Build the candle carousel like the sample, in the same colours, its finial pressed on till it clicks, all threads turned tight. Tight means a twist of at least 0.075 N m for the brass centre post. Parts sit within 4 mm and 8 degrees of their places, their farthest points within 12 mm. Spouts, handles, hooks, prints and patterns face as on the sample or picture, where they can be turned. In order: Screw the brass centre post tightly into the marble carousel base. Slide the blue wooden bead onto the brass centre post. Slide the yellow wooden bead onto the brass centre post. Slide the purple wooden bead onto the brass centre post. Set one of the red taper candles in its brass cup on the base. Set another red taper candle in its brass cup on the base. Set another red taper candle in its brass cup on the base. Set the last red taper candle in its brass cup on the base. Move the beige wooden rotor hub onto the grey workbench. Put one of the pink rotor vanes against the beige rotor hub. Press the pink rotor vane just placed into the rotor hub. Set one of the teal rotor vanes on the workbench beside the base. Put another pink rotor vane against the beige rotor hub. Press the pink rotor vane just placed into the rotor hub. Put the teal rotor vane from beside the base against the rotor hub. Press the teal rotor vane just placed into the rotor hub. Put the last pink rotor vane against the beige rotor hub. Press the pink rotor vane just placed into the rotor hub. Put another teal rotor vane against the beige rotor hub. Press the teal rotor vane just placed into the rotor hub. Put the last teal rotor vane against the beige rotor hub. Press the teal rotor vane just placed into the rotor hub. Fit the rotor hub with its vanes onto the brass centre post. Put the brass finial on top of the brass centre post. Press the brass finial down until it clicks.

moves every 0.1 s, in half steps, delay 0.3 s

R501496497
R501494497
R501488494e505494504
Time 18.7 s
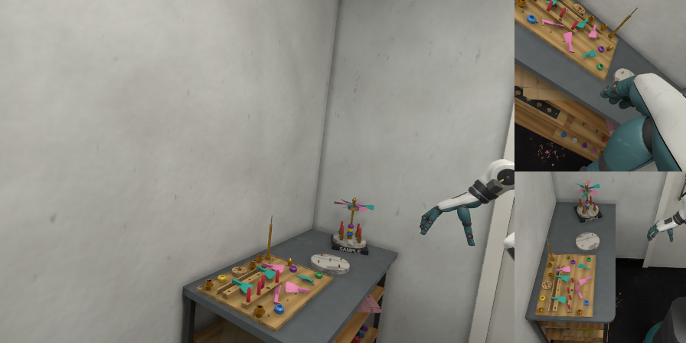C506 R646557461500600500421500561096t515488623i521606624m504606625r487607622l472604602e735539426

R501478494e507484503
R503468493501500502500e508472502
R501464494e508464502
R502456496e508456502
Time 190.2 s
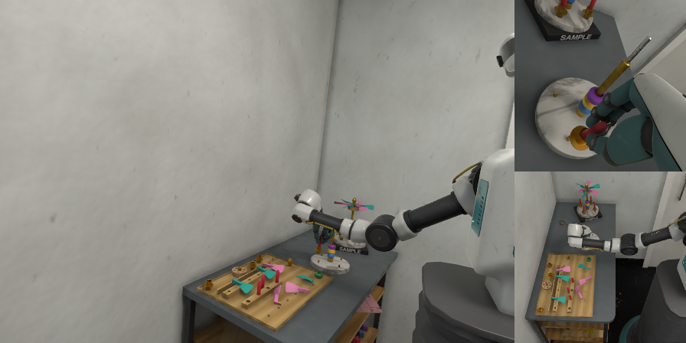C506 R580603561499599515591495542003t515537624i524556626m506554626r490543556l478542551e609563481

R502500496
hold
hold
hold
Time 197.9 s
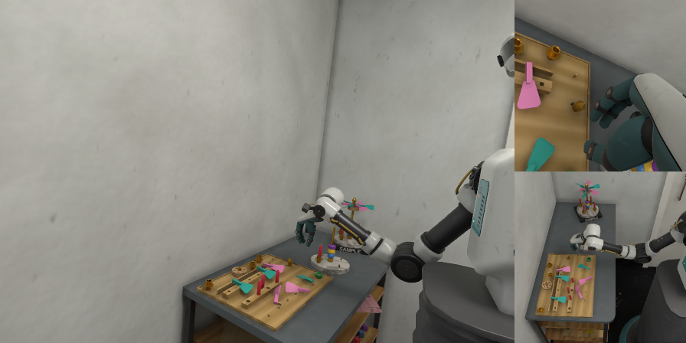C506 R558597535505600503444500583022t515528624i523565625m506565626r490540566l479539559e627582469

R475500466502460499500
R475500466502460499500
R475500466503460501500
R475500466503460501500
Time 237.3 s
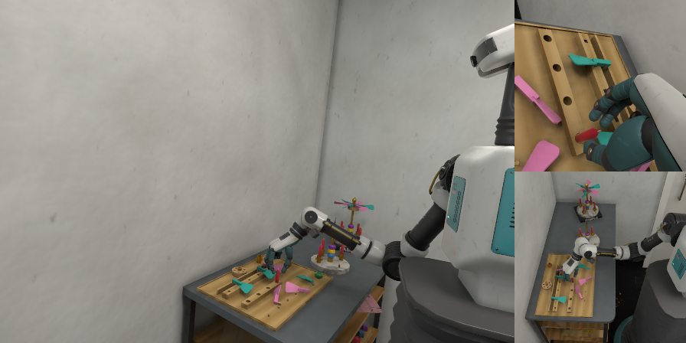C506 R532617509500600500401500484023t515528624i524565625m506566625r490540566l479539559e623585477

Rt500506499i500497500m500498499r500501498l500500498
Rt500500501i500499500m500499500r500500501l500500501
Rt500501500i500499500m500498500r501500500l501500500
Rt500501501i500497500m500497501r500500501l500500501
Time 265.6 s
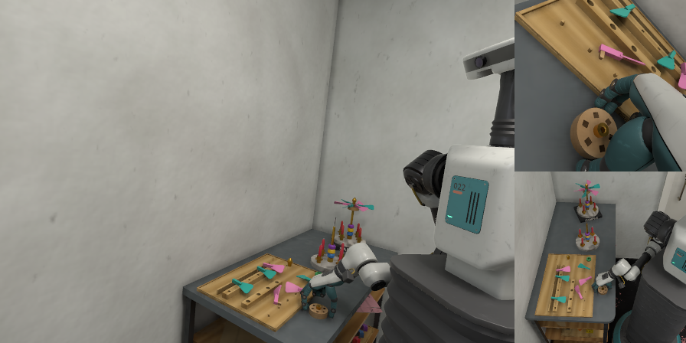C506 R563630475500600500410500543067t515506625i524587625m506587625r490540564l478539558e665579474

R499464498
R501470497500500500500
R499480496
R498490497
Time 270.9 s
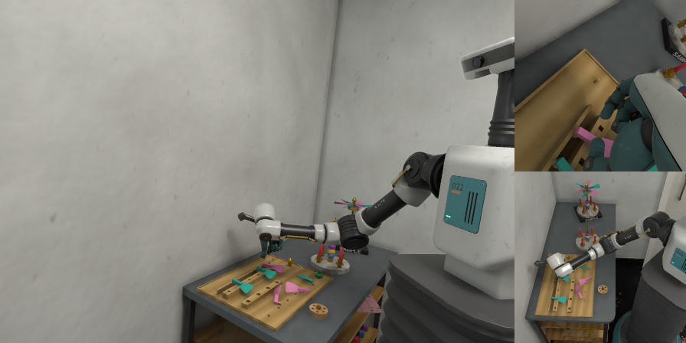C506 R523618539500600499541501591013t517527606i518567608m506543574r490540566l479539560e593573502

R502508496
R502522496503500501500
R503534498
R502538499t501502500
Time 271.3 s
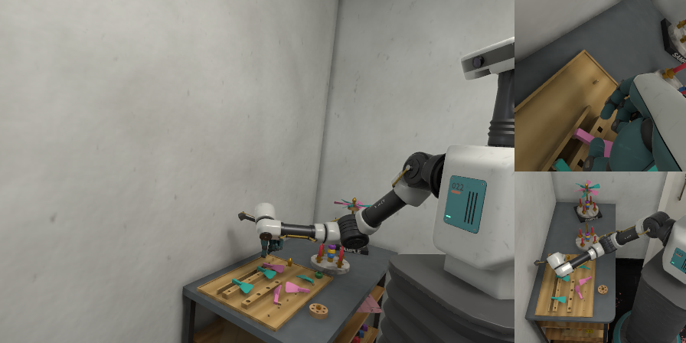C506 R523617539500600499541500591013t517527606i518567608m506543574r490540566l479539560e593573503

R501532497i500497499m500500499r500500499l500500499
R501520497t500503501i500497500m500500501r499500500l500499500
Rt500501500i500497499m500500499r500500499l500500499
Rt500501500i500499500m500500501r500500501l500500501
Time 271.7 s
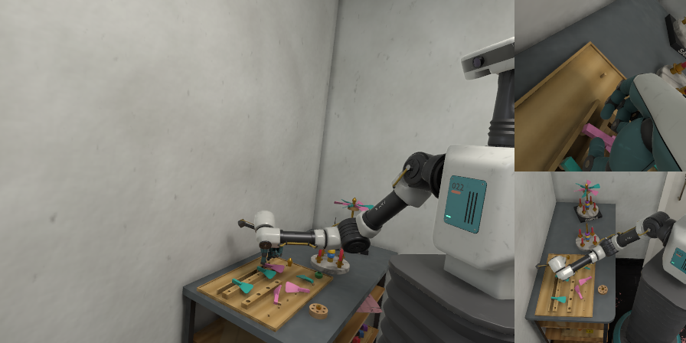C506 R523625539500600500541500591013t517528606i518567608m506543574r490540566l479539560e593575499

Rt500501499i500498499m500500499r500500499l501500500
Rt500502499i500497499m500500497r500500497l501501498
Rt500503500i500496500m500500501r499500500l501500500
Rt500504501i500496501r500500501l500500501
Ri500496501m500500502
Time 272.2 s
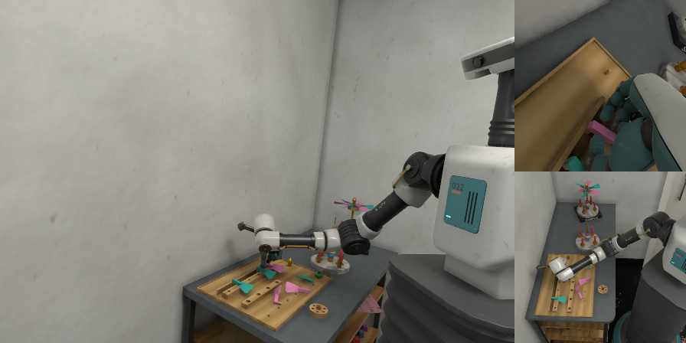C506 R523627539500600500541500591009t517530606i518564607m506543574r490540566l479539560e593576498

Rt500503500i501495500
Rt500502500i501495500
Rt500502500i501495500
Rt500499499i500499499
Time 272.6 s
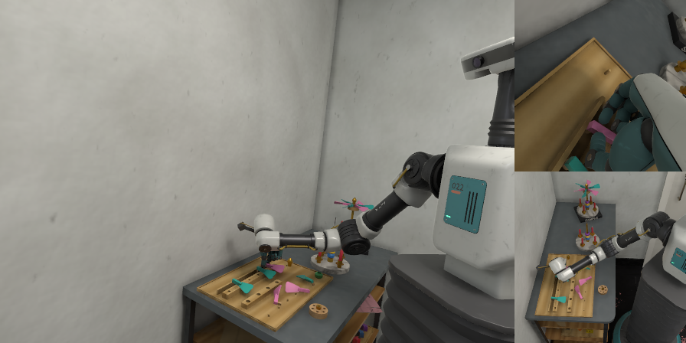C506 R523627539500600500541500591003t517534607i518560608m506543574r490540566l479539560e593576498

Rt500502498i500498498m500500498r500500498l500500498
Ri500498497m500500497r500500497l501500497
Rt501504498i501496498m500500497
Rm500500497r500500497l501501497
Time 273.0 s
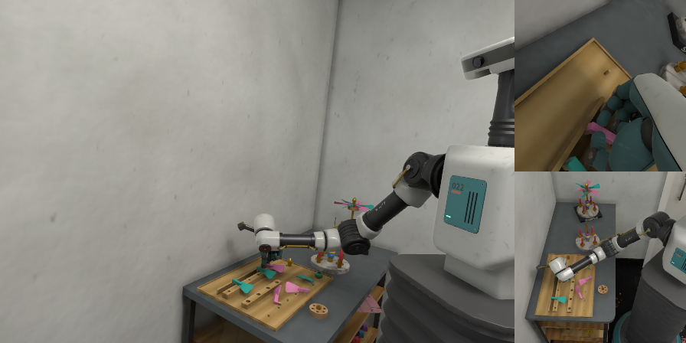C506 R523627539500600501541500591000t517535607i519556609m506543574r490540566l479539560e593576498

Rm500500497r500500497
Rm500500497l500500498
Rm500500497r500500497l500500498
hold
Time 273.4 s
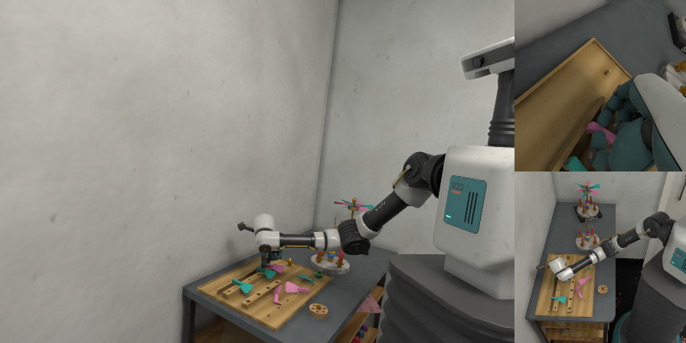C506 R523627539500600500541500591000t518535606i519556608m506543571r490540563l479539557e593576498

R502490499m500500497r500501498l500501498
R502484499
R501478497
R501476497t500503499i500496498m500501499r500501499l500501499
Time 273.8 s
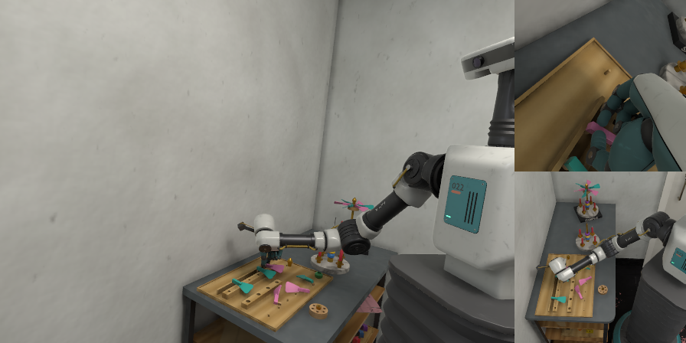C506 R523627539500600500541500591000t518535606i519556608m506543567r490540559l479540554e593576498

R501474497
R502476499
R502482499
R501488497
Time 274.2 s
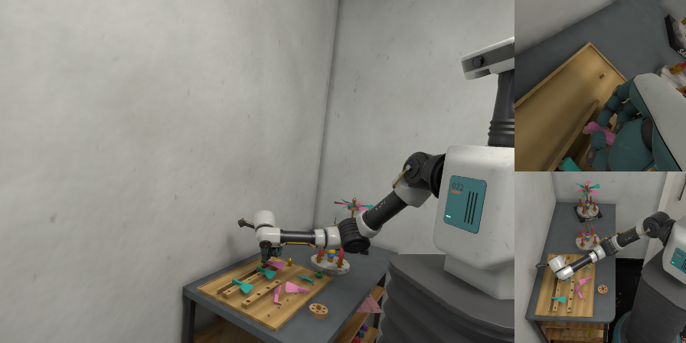C506 R523623539500600501541500591000t518535606i519556608m506544565r490541558l478541552e593575500

R501492497
hold
hold
hold
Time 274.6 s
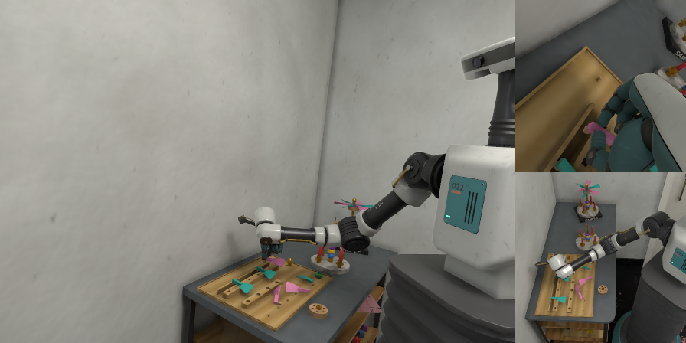C506 R523620539500600501541500591000t518535606i519556608m506544564r490542558l478542552e593574501

R495486496500496500500t500505498i501495497r499501499
R484474494500492500500i501494497m500501499l500500499
R470464491500486500500t500506498r500501498
R462464489500482500500
R462472489500484500500
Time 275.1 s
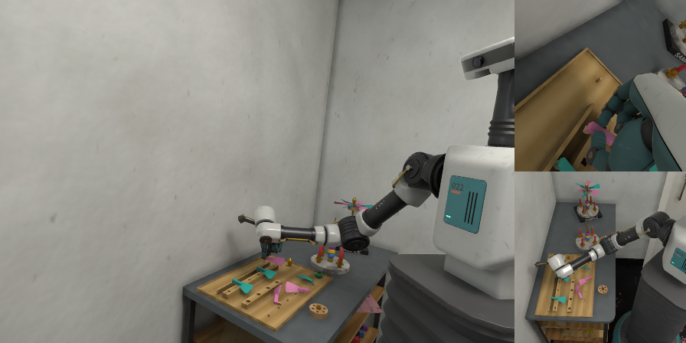C506 R522619539500600500539500592000t518535606i519556608m506544564r490542557l478542552e593574501

R471484492500488500500
R485492495
hold
hold
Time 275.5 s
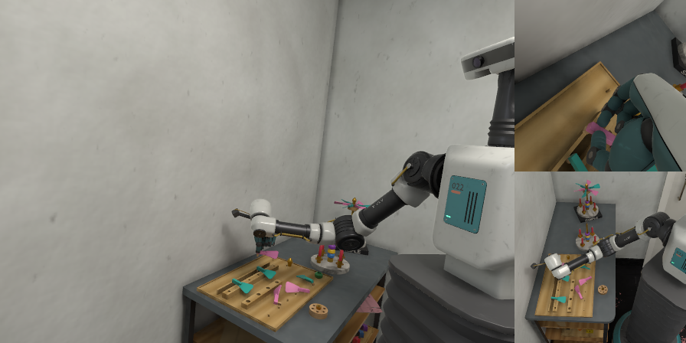C506 R515613537500600500529500596000t518535606i519556608m506545563r490543556l478542551e588573499

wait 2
B500500499
B500500490
B499499474
B498499456
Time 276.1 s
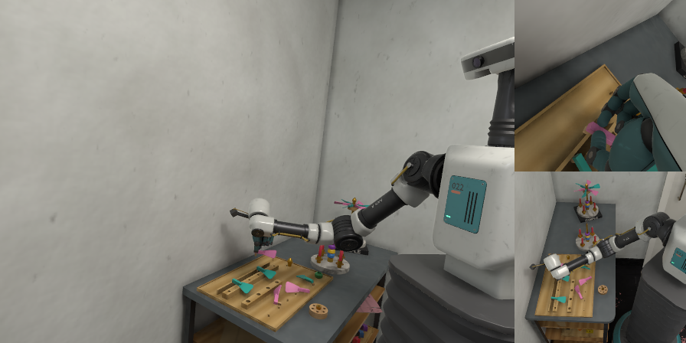C506 R513613537500600500527500596000t518535606i519556608m506545563r490543556l478542551e586573498

B497499443
B496499437
B496498439
B497498447
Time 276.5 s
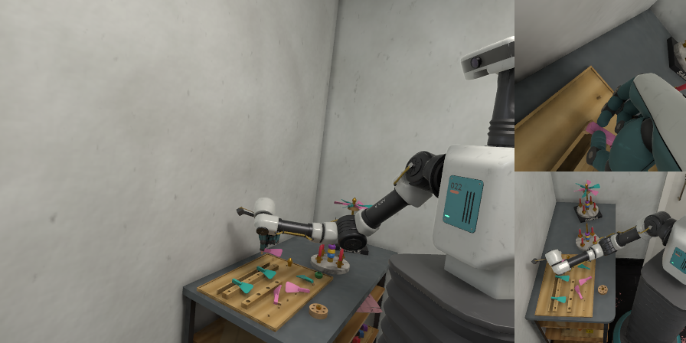C506 R523613545500600500534500594000t518535606i519556608m506545563r490543556l478542551e593573501

B499499461
B499500478
hold
hold
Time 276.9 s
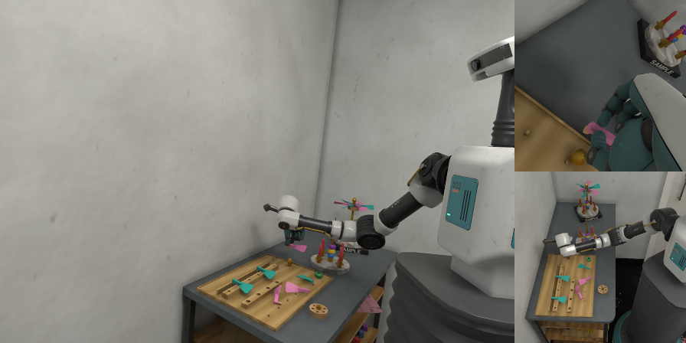C506 R551613564500600500550500587000t518535606i519556608m506545563r490543556l478542551e611573508

hold
hold
hold
R502496496
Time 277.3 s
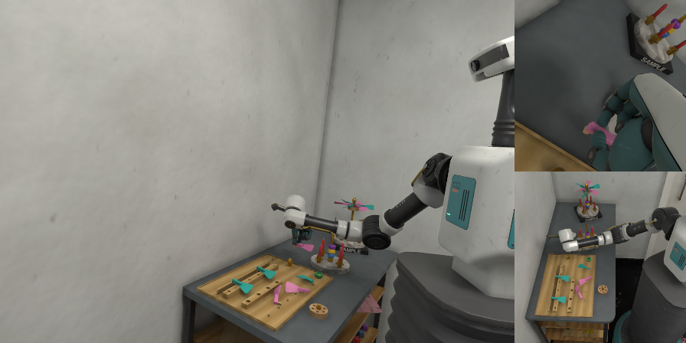C506 R556613566500600500553500585000t518535606i519556608m506545563r490543556l478542551e616573508

R501492487500496500500
R501490473500490500500
R503486453500482500500
R502484434500476500500
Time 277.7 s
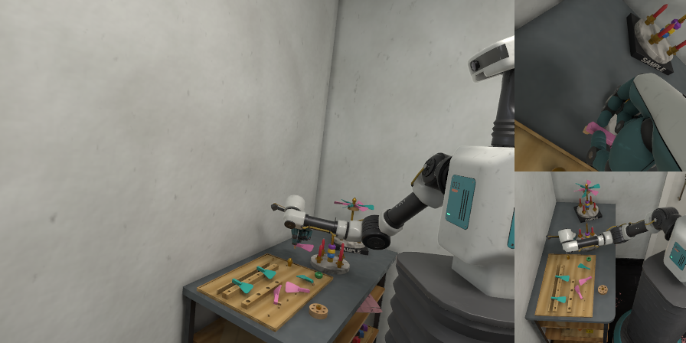C506 R556613567500600500553500585000t518535606i519556608m506545563r490543556l478542551e615573508

R503486424500468500500
R502490420498462501500
R502492422498460501500
R502494430500460500500
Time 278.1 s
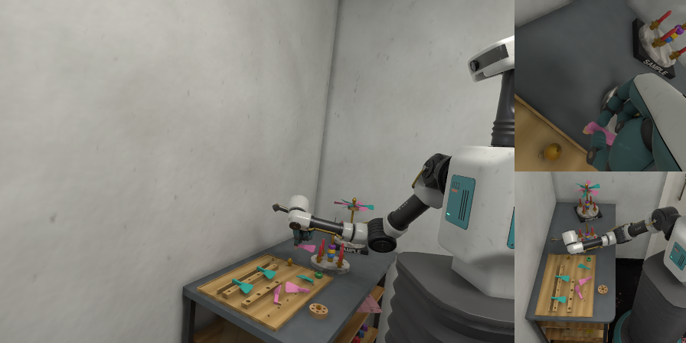C506 R557611558500600500542500591000t518535606i519556608m506545563r490543556l478542551e621576507

R501498435500460500500
R501498440498462501500
R502498444498460501500
R501498447500460500500
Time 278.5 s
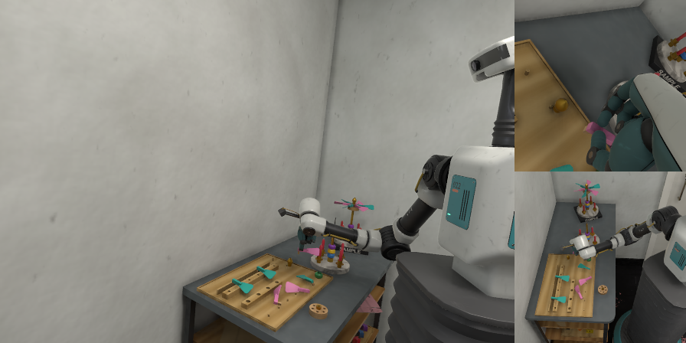C506 R557609542500600500515500599000t518535606i519556608m506545563r490543556l478542551e631580503

R499500448500460500500
R499502451498460501500
R501502454498460501500
R499500455500460500500
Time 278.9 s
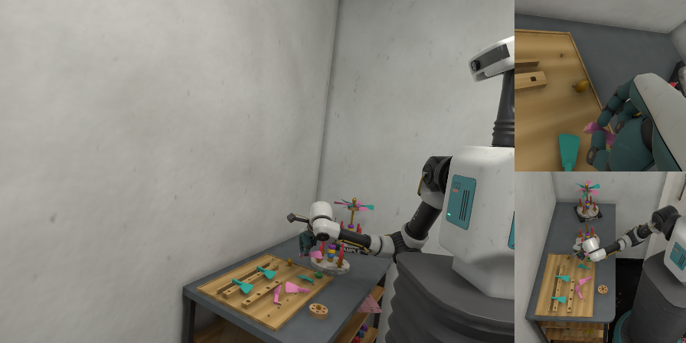C506 R557609530500600500486500599000t518535606i519556608m506545563r490543556l478542551e639583499

R499500455500460500500
R500500457499460498500
R500502460497460499500
R498502461498460501500
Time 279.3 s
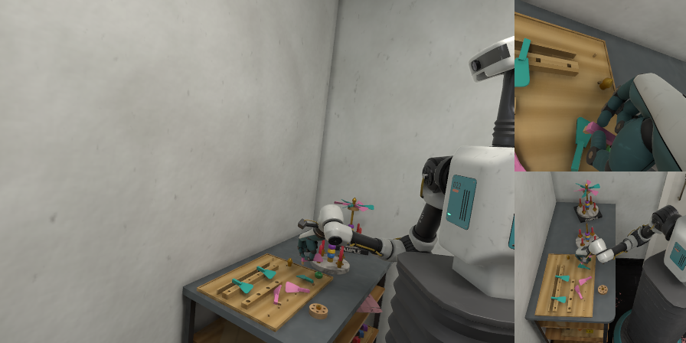C506 R558610521500600499458500591000t518535606i519556608m506545563r490543556l478542551e646584496

R499502462500462500500
R498502461500462500500
R499502462500460500500
R499502462498460501500
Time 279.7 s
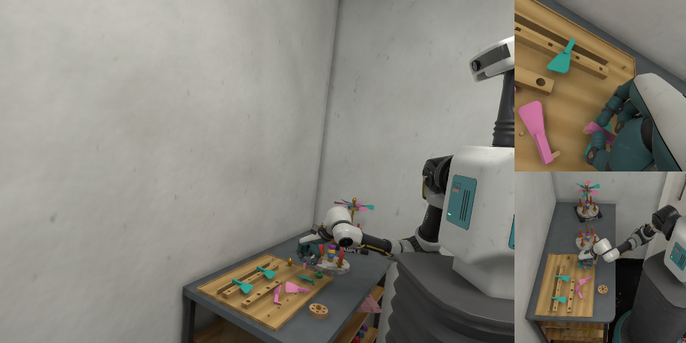C506 R558611512500600499433501575000t518535606i519556608m506545563r490543556l478542551e652583495

R499502465498460501500
R499502465500460500500
R499504465499460498500
R499504465499460498500
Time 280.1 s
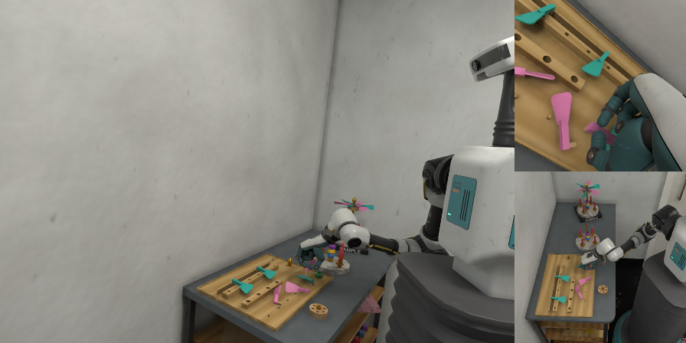C506 R558612505501600499415501552000t518535606i519556608m506545563r490543556l478542551e657581497

R499504465498460501500
R498504468498460501500
R498504468500460500500
R498504468500460500500
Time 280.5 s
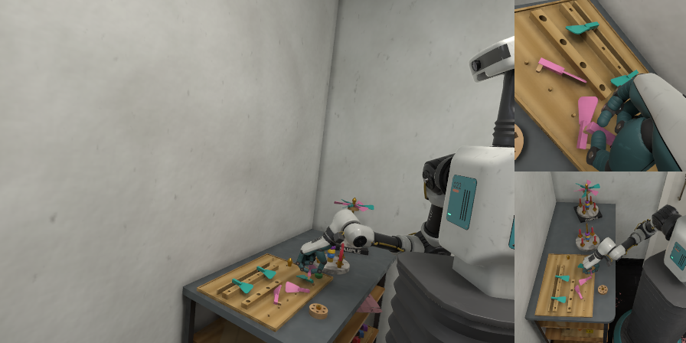C506 R558613498502600499403502526000t518535606i519556608m506545563r490543556l478542551e660578500

R498506468499460498500
R498506471499460498500
R499506472500462500500
R499506472500460500500
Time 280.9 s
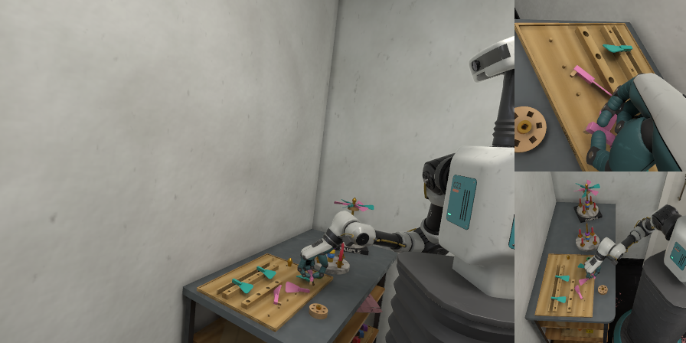C506 R558614492502600499400502497000t518535606i519556608m506545563r490543556l478542551e661576503

R498508471499460498500
R497508473499462498500
R498510475500462500500
R497514478500464500500
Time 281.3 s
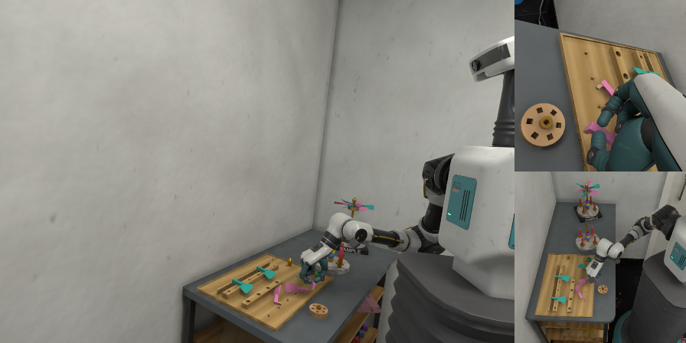C506 R559616486502600500405502468000t518535606i519556608m506545563r490543556l478542551e658575505

R498516482500474500500
R500516488500482500500
R500514493500490500500
R499510496
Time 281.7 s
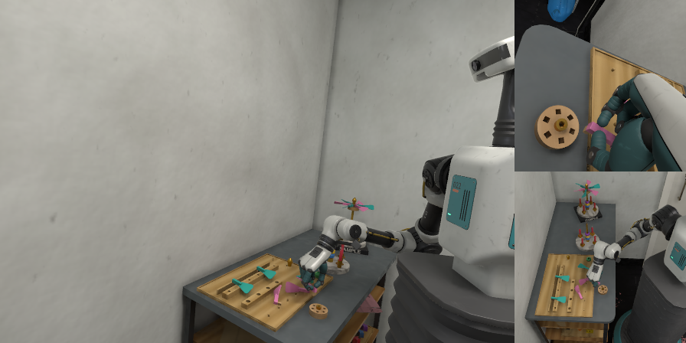C506 R559619481503600500418503443000t518535606i519556608m506545563r490543556l478542551e654578503

R499504496499498498500
hold
R499498498500500500500
hold
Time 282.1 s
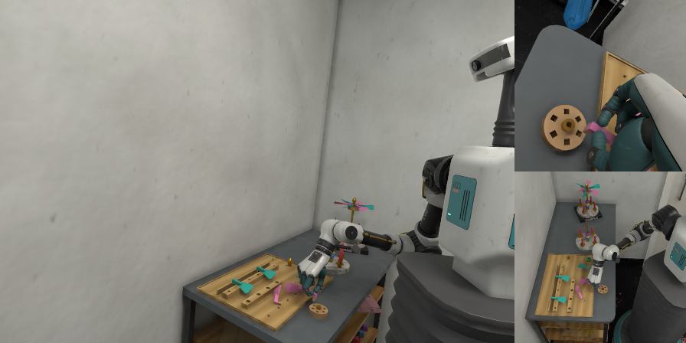C506 R559622480503600501423502436000t518535606i519556608m506545563r490543556l478542551e653580501

hold
hold
hold
R498498497i501493496m500500499
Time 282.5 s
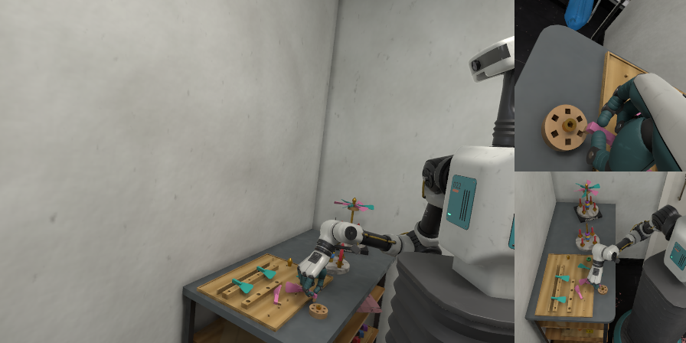C506 R559622480503600500424502435000t518535606i519556608m506545563r490543556l478542551e653580501

R496500498
hold
R498498497
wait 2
R500504500501500497500
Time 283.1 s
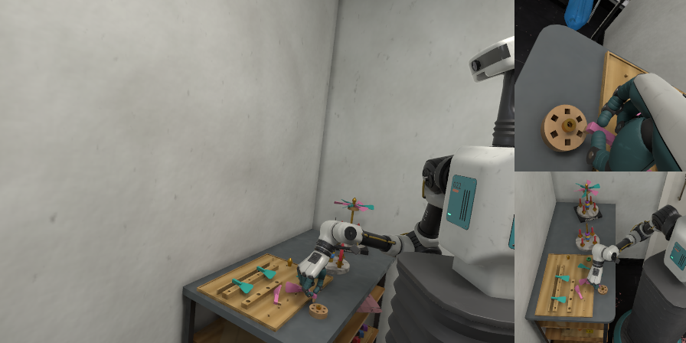C506 R558623480503600500424502435000t518535607i519556608m506545562r490543556l478542551e653580500

R500508500498502494500
R500510500498502494500
R499508498
hold
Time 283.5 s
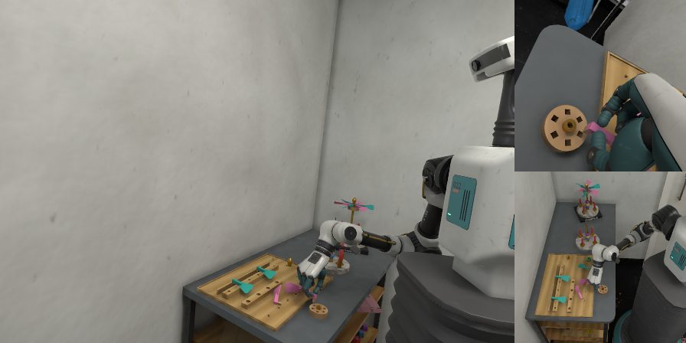C506 R559623480504600500424503435000t518535607i519556608m506545562r490543556l478542551e653581500

hold
hold
R499500498
hold
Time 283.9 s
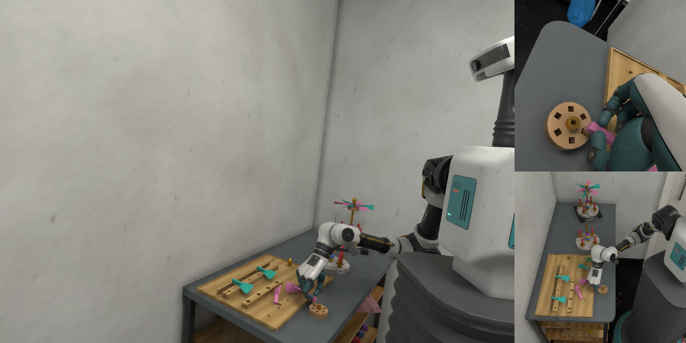C506 R559625480506600499423505436000t518535607i519556608m506545562r490543556l478542551e652581498

R499504498
R499508498
hold
hold
hold
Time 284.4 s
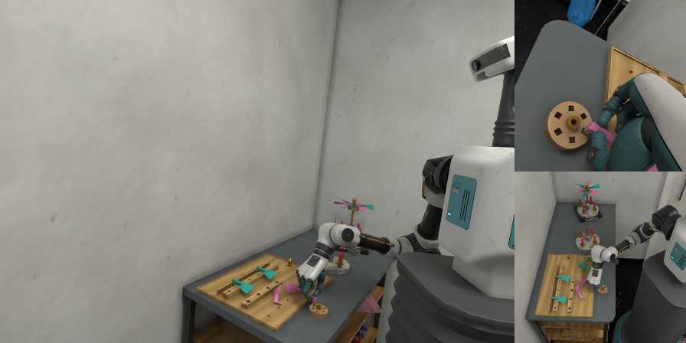C506 R559625480506600499423505436000t518535607i519556608m506545562r490543556l478542551e652582498

R499504498
R501510497503500501500
R501508497
hold
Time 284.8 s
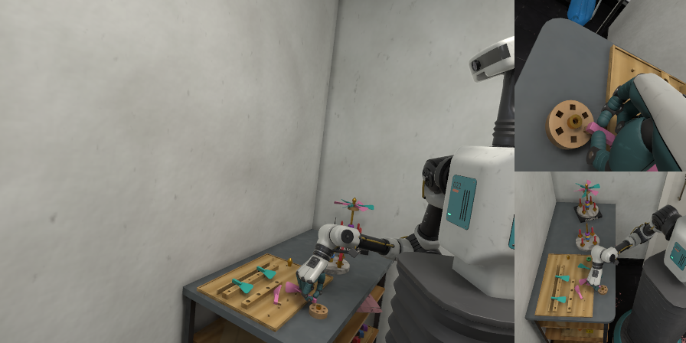C506 R559626480506600499423505436000t518535607i519556608m506545562r490543556l478542551e652582498

R501502497500500500500
hold
hold
R499500498
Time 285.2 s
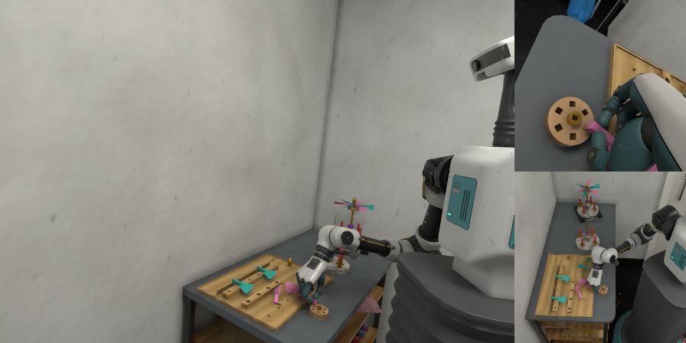C506 R559628480506600501423505436001t517535606i519556608m506545562r490543556l478542551e652583496

R499498498t500504499i501495497
Rt500501499i500498499
R499496498t500499500i500501500
Rt500497500i500503500
Rt500494502i499505500
Rt500496500i499505500m500500501r500500501
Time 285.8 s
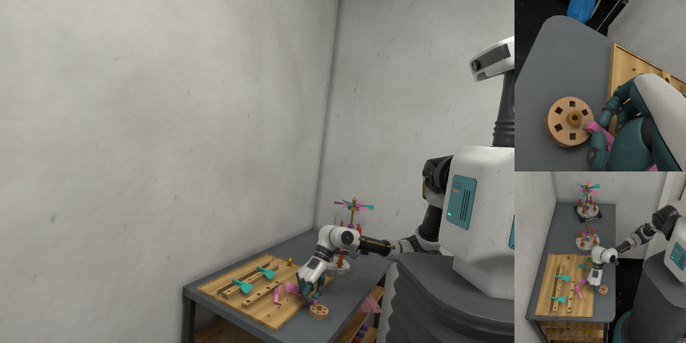C506 R559627480506600500423505436001t517535606i519556608m506545562r490543556l478542551e652583496

Rt500499500i499504500m500499505r500498503l500499504
Rm500499506r500498506l500499503
Rm500500506r500499504l501498506
Rm500500506r500500503
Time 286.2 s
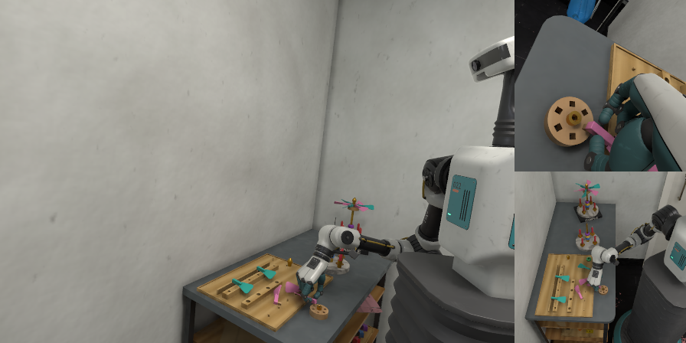C506 R559627480506600500423505436008t517530607i518561608m506545563r490542556l478541551e652583497

R499494498m500500505r500500502l500500503
R499486498m500499504l500500502
R498480497m500500502r500500502l500500502
R499476498r500500502
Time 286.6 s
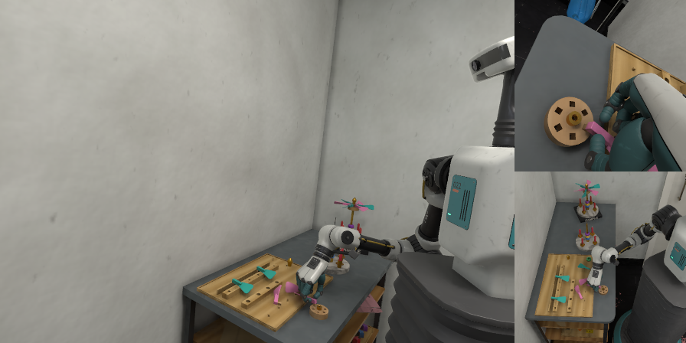C506 R559627480506600500423505436007t517531607i518562608m506544571r490541562l479539557e652583497

R499474498m500500501
Rr500500502
hold
hold
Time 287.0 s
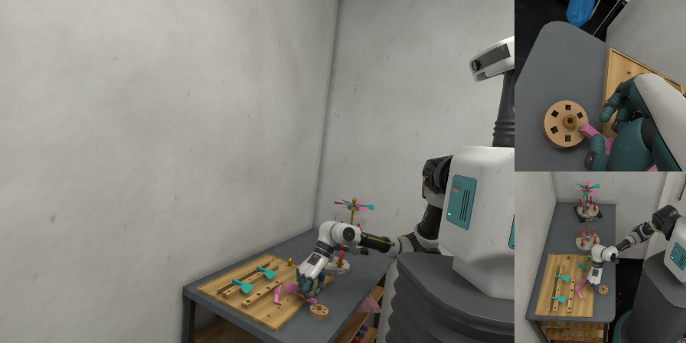C506 R559623480506600501423505436007t517531607i518563608m507544574r490541564l478539559e652581499

R498496497t500499501i500502502m500500501
Rt501493509i499510511m499501512
Rt501479517i501525517m498511532
Rt499464516i504536514m499538547
Rt500465508i504530505m500559538
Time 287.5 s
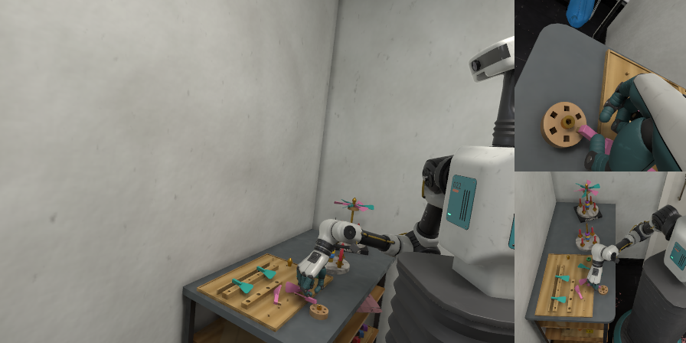C506 R559622480506600500423505436007t517531607i518563609m507543574r490541566l478539559e652580500

Rt497477500i505515500m502547519
Ri504506498m502529502
Rt498496499m501512499
Ri501503499
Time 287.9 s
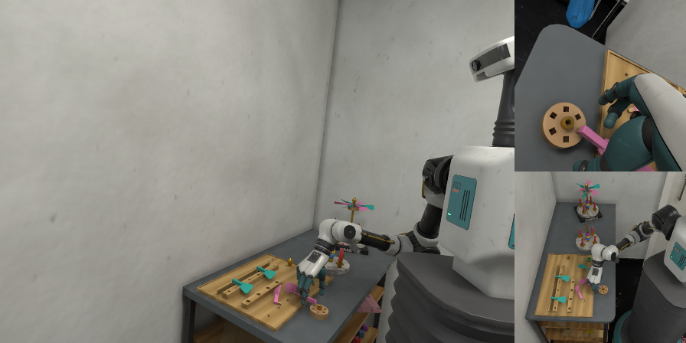C506 R559622480506600500423505436075t517498625i520600626m505576622r490541566l478539559e652580500

hold
R498496494t500512501i500484501m500487500
R495490489499500503500i500484501m500487500
R491484482499500506500t500515501i500487500m500488500
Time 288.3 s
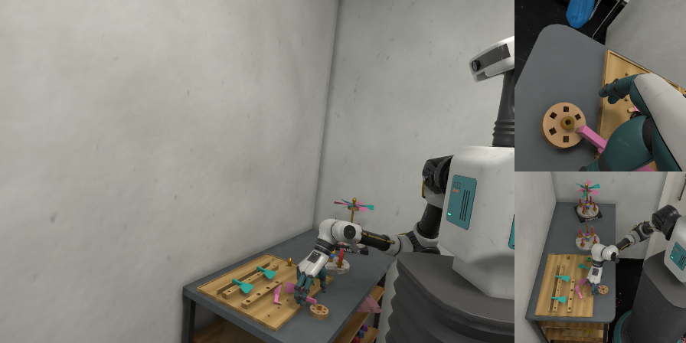C506 R559622480506600500423505436096t515488623i524605624m507606625r490541566l478539559e652580500

R488482474500502507500t500512500i500489500m500488500
R489486472t500513500i500488500m500488500
R490490473501500504500t500513500i500488500m500488500
R492494481t500512500i500495500m500488500
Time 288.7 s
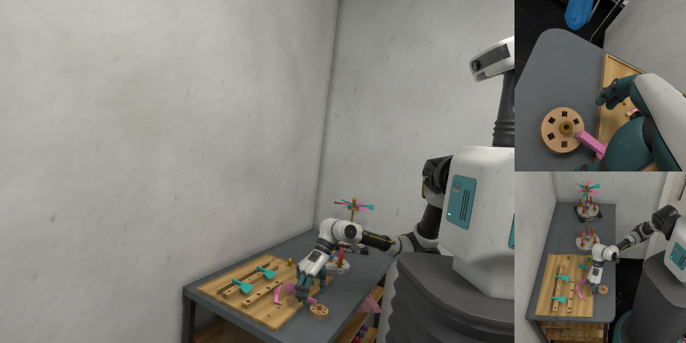C506 R558620478504600500423503436077t515500624i524590625m507594625r490541566l478539559e652581499

Rt500503500i500495500m500495500
Rt500502500m500495500
Rt500499500i500499500m500499500
Rt500505500i500498500m500497500r500500499l501500499
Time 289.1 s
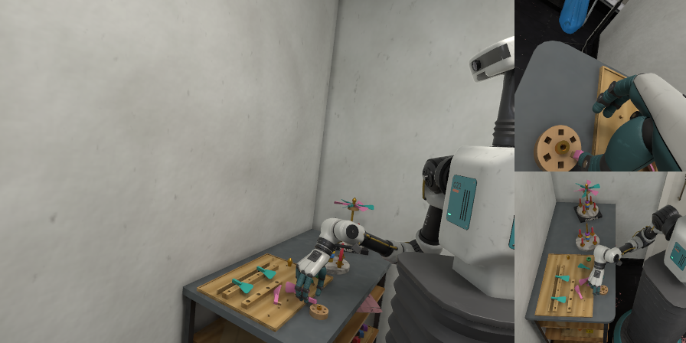C506 R556619473500600500423500437048t515515624i524577625m507580625r490541566l478539559e650586491

R498502497t500504500i500497500r500499500l501500500
R497510499t501515497i499492498m500493498r500500498l500500498
R497516499t499500500i500501500m499500500r500500501l500500501
R499516498t499497500m500501500
